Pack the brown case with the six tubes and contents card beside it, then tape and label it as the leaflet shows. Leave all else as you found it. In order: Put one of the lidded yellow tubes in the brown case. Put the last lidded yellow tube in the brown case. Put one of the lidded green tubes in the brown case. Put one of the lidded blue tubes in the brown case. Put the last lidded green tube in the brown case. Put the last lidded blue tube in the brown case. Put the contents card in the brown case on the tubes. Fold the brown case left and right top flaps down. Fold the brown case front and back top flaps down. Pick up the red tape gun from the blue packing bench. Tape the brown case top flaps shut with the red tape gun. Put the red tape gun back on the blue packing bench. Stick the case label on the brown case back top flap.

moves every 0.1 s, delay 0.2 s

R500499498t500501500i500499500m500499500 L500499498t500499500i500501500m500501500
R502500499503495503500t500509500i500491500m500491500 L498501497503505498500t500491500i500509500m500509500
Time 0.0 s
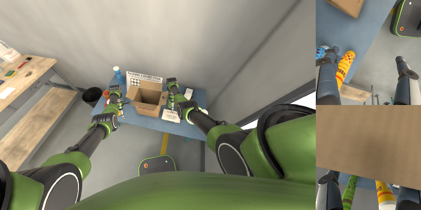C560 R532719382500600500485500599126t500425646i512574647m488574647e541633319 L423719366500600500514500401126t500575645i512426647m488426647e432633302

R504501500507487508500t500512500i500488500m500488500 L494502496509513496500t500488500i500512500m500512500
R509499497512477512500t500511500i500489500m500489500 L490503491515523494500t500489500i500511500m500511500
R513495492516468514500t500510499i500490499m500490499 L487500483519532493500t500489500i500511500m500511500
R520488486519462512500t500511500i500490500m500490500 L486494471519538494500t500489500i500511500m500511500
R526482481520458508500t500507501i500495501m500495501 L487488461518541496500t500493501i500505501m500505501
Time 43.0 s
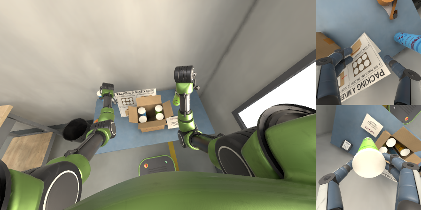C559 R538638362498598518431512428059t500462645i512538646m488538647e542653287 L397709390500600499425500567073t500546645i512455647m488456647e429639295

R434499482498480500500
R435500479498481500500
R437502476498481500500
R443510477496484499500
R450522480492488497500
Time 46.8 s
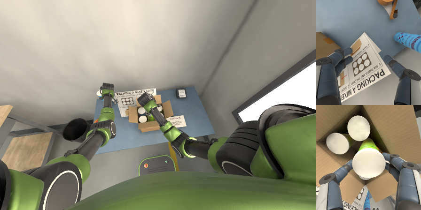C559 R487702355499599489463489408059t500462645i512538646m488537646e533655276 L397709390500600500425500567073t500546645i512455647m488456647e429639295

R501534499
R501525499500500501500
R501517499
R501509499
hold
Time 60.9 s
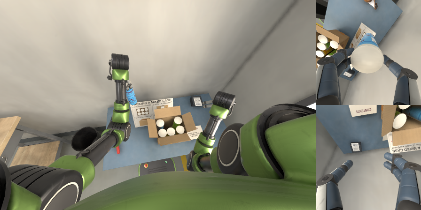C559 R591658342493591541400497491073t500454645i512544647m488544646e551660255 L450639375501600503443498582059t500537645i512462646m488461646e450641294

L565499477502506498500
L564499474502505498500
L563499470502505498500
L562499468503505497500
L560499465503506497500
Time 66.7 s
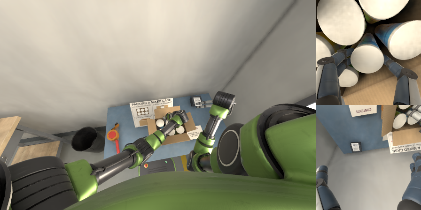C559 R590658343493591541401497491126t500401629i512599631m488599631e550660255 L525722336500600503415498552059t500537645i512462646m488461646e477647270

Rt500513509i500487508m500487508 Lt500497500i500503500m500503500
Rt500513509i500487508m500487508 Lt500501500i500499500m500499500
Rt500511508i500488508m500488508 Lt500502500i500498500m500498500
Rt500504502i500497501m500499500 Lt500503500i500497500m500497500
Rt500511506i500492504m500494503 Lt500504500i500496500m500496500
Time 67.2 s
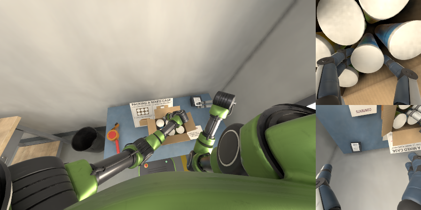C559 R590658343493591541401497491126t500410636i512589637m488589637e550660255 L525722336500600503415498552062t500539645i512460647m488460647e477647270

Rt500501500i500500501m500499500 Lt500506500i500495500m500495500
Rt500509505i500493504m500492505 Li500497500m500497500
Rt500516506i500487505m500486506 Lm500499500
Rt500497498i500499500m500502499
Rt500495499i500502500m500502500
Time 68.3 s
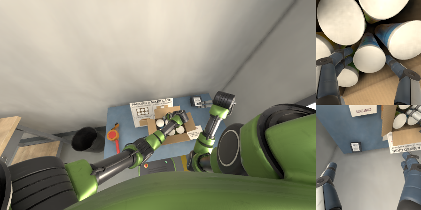C559 R590658343493591541401497491126t500416640i512583641m488583641e550660255 L525722336500600503415498552074t500546645i512456647m488455647e477647270

R501516536518522522500 L499472499
R503519543522528527500 L500464499
R507520544524532531500 L500455499
R511520542524535533500 L499449498
R517519536522536533500 L499452498
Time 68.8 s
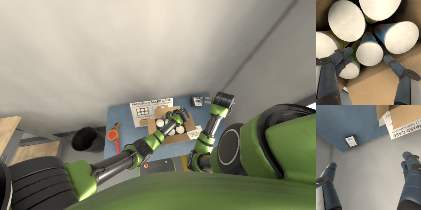C559 R591663354486579559403476510126t500416640i512583641m488583641e551660256 L525714336500600503415498552073t500546645i512456647m488455647e476648269

R521520531521537534500 L499460498
R525521524519538534500 L499473499
R528524519517538534500 L499483499
R530526513515539533500
R532529507514539533500
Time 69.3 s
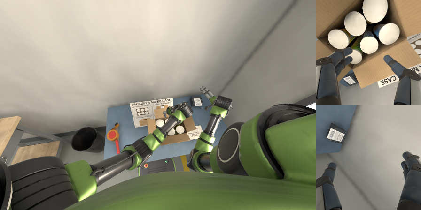C559 R599671370494549587440429536126t500416640i512583641m488583641e551660257 L525697336500600503415498552073t500545645i512456647m488455647e475648268

R533532501513540533500
R533535496512540534500
R532539490510540534500
R531542485509541534500
R528545480507541534500
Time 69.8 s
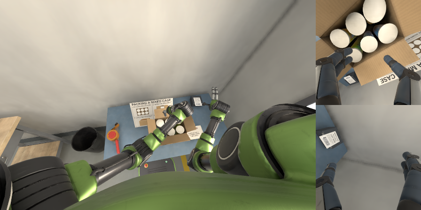C559 R613683374527534590504406534126t500416640i512583641m488583641e552660257 L525695336500600503415498552073t500545645i512456647m488455647e475648268

R524547477506541533500
R520550473505541533500
R516551470505541533500
R510552467504541533500
R505553466503541533500
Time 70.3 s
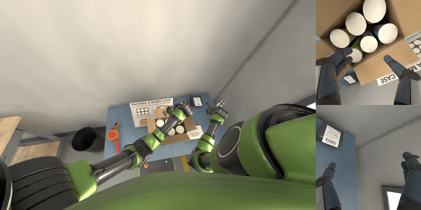C559 R626703365557545569560420502126t500416640i512583641m488583641e553660258 L525695336500600503415498552073t500545645i512456647m488455647e475648268

R499553464502541533500
R495552464502540533500
R489551464501540533500
R484549464500541533500
R477547465500541533500
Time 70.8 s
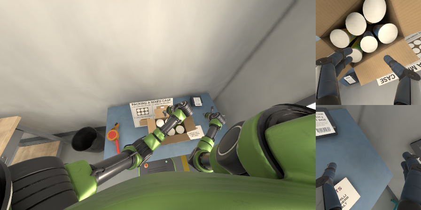C559 R628727351560572535578457454126t500416640i512583641m488583641e553660258 L525695336500600503415498552073t500545645i512456647m488455647e475648268

R473545466500542533500
R468542469499541533500
R467537472499540533500
R469530477499535529500
R474522483499529523500
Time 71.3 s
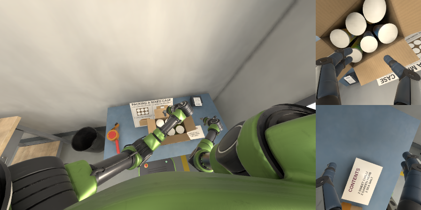C559 R618748336531595507549490413126t500416640i512583641m488583641e554660259 L525695336500600503415498552073t500545645i512456647m488455647e475648268

R482513489499519515500
R489507494499511509500
hold
R497500498
hold
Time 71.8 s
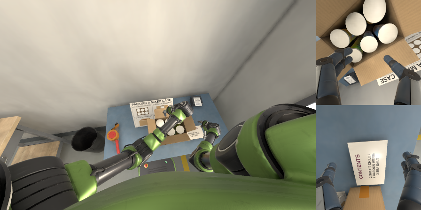C559 R607757330501600500514500401126t500416640i512583641m488583641e555660259 L525695336500600503415498552073t500545645i512456647m488455647e475648268

hold
hold
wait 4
R498508500t500499499i500499500m500497501
R497517501t500503502i500496502m500494503
R497526502501500500500t500499499i500499500m500497501
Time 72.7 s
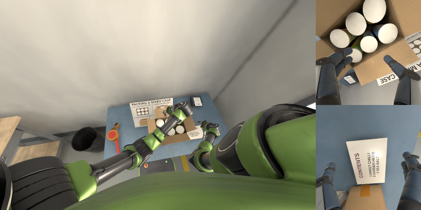C559 R607757329500600500513500401126t500416640i512583641m488583641e555660259 L525695336500600503415498552073t500545645i512456647m488455647e475648268

R498530502t500505502i500495502m500495502
R499531500t500511505i500491504m500490504
R499528500t500515506i500488505m500488505
R499521499t500517507i500488505m500489504
R499514498t500495499i500504499m500506498
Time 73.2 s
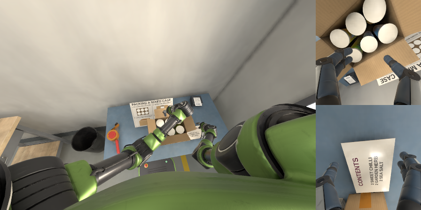C559 R606770330500600500513500401126t500426644i512574645m488572646e562658266 L525695336500600503415498552073t500545645i512456647m488455647e475648268

R499507498t500487495i500511496m500512495
Rt500485494i500511495m500511495
Rt500492496i500506497m500506497
Rt500498499i500502499m500501499
Ri500499500
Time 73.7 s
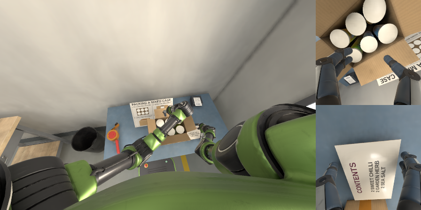C559 R606774330500600500513500401126t500418641i512581643m488581642e565657269 L525695336500600503415498552073t500545645i512456647m488455647e475648268

hold
R499499499t500509504i500491504m500492504
Rt500513504i500489504m500490504
Rt500511504m500490504
Rt500507502i500493502m500492502
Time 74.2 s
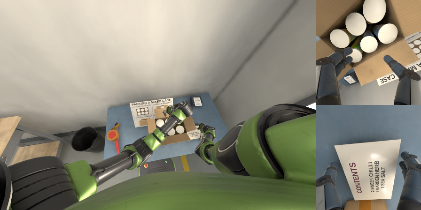C559 R606774330500600500513500401126t500421643i512578644m488578644e565658269 L525695336500600503415498552073t500545645i512456647m488455647e475648268

Rt500505502i500495502m500495502
Rt500508503i500493502m500493502
Rt500512504i500491503m500492503
hold
R499495499i500491503m500491503 L493500499502498499500
R499488499 L482501500504494497500
R499478499 L469501499507489494500
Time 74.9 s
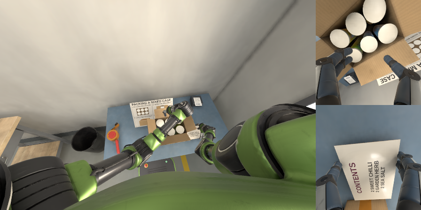C559 R606774330500600501513501401126t500428645i512571646m488572646e565657269 L525695336500600503415498552073t500545645i512456647m488455647e475648268

R499470499 L457500498510485492500
R499469498 L454499496511484492500
R499474498 L458498495510486493500
R500483499 L470498496507489495500
L482498497504493497500
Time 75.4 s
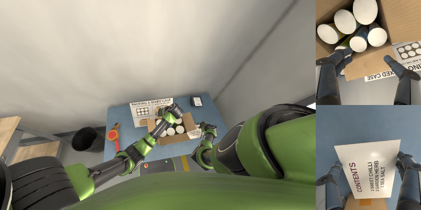C559 R606765330500600501513501401126t500428645i512571646m488571646e559659263 L511695336508599515407502537073t500545645i512456647m488455647e465654262

L491499499
hold
hold
hold
hold
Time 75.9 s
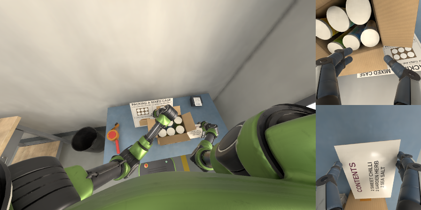C559 R606762330500600500513500401126t500428645i512571646m488571646e557659261 L505695336510597520404504529073t500545645i512456647m488455647e458656257

L499499498
B499499499
B495492491
R500499499 B486480476
B477469462
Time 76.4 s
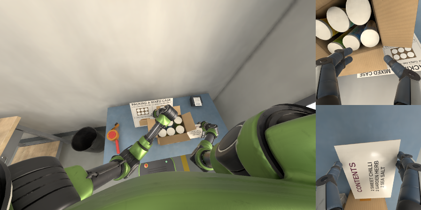C559 R606762330500600500513500401126t500428645i512571646m488571646e557659261 L505695336510597520404504529073t500545645i512456647m488455647e459656257

B472463455
B472463456
B478470464
B487483479
hold
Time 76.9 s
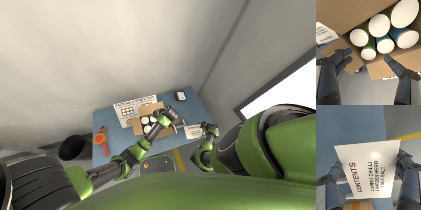C559 R605762330499600501512501401126t500428645i512571646m488571646e552659263 L504694336509597520404503529073t500545645i512456647m488455647e454656258

hold
hold
hold
hold
hold
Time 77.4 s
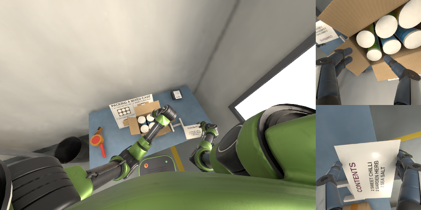C560 R607761330501600500513500401126t500428645i512571646m488571646e559659259 L506695336511597520404505529073t500545645i512456647m488455647e461656256

hold
hold
hold
hold
hold
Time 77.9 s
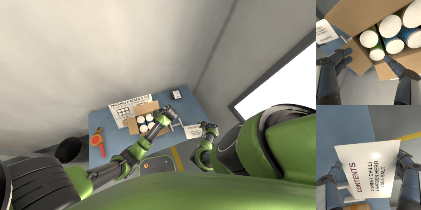C559 R605762331500600501513501401126t500428645i512571646m488571646e556659262 L504695336510597520404503529073t500545645i512456647m488455647e457656258

hold
hold
R503494506501491494500 L485496500499499499500
R506488515502482487500 L468493502498499498500
R508480526504472479500 L448490502497498497500
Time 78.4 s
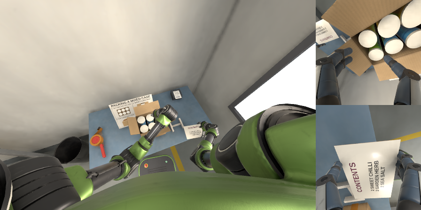C559 R606762330500600500513500401126t500428645i512571646m488571646e557659261 L505695336510597520404504529073t500545645i512456647m488455647e458656257

R508474533505465475500 L438487500496497497500
R507468539506461472500 L432485497496497497500
R505465543506460471500 L432483493496497498500
R501462545507460471500 L432484490497498498500
R497460547507460471500 L432485488497498498500
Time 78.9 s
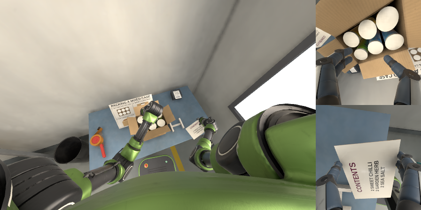C559 R611752343530595512554494416126t500428645i512571646m488571646e556659261 L483690337514598515404509526073t500545645i512456647m488455647e451658253

R490458547507461471500 L431490487497498498500
R484456547508461471500 L430495487497498499500
R479455546508462472500 L430501488497498499500
R474455544508463473500 L430507489497498499500
R470455541508464473500 L431513490497498500500
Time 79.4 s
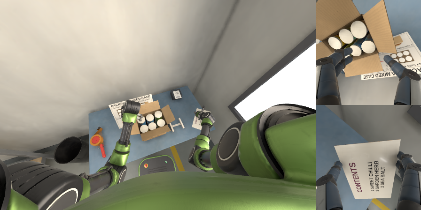C559 R609735364551574544584468457126t500428645i512571646m488571646e554659261 L454685333517598511404514523073t500545645i512456647m488455647e443660246

R467456538508465473500 L433519491497497500500
R463456535508465474500 L435523489497497500500
R459457532508466475500 L436526487498497499500
R455458529509466475500 L436527484499497499500
R452459525509467475500 L438526482499497499500
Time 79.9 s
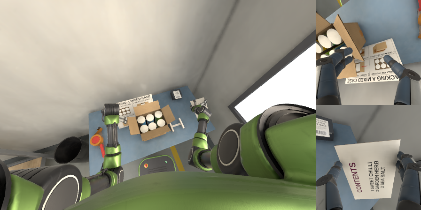C559 R596716382543548576578437496126t500428645i512571646m488571646e553660261 L425692330518598507403517519073t500545645i512456647m488455647e441660241

R450460521509467475500 L447523481499497499500
R448460517509467475500 L459519483
R446462513509467475500 L473513488500498500500
R444464510509467475500 L485507492
R443465506510467474500 L493503495
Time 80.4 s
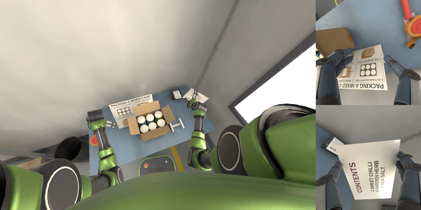C559 R575698394514527595545413518126t500428645i512571646m488571646e552660261 L403702324521598506403520515073t500545645i512456647m488455647e441660240

R442467502510467474500
R441468497511467474500
R440470493511467473500
R439472488512466472500
R439473484512466472500
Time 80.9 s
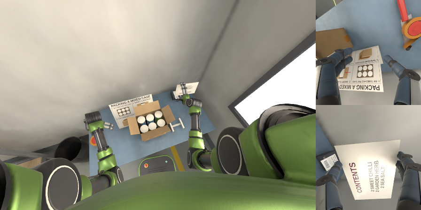C559 R550684396476516596499401516126t500428645i512571646m488571646e551660260 L400703323520598506403519514073t500545645i512456647m488455647e441660239

R440475479512465471500
R442477475513465470500
R445480471514464469500
R448481468514464469500
R453484465514464468500
